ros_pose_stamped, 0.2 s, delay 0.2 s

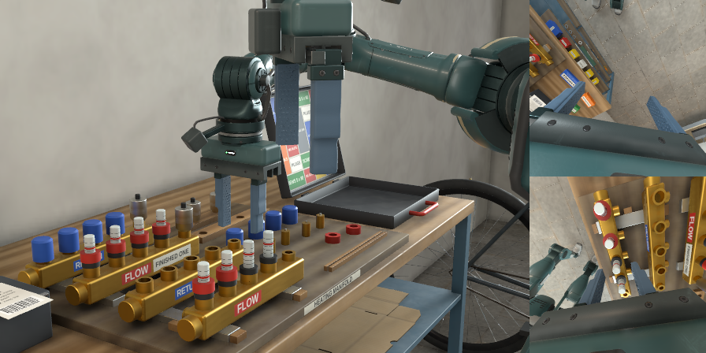R 489 -185 167, 1 -1 -100, 71 -71 1, 47. L 504 230 362, 0 0 -100, 0 100 0, 110. Base. Camera 660 817 480, -20 -95 -24, -98 20 0
right_pose: {position: {x: 0.4891, y: -0.1851, z: 0.1668}, orientation: {x: 0.923, y: 0.384, z: 0.003, w: 0.004}}
right_gripper: {position: 0.0472}
left_pose: {position: {x: 0.5044, y: 0.2302, z: 0.3619}, orientation: {x: -0.001, y: 1.000, z: -0.001, w: 0.000}}
left_gripper: {position: 0.1100}
base: {forward: 0.0000, left: 0.0000, turn_left: 0.000}

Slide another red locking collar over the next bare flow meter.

right_pose: {position: {x: 0.4278, y: -0.2628, z: 0.1690}, orientation: {x: 0.923, y: 0.384, z: 0.000, w: 0.002}}
left_pose: {position: {x: 0.5043, y: 0.2303, z: 0.3620}, orientation: {x: -0.001, y: 1.000, z: 0.000, w: 0.000}}
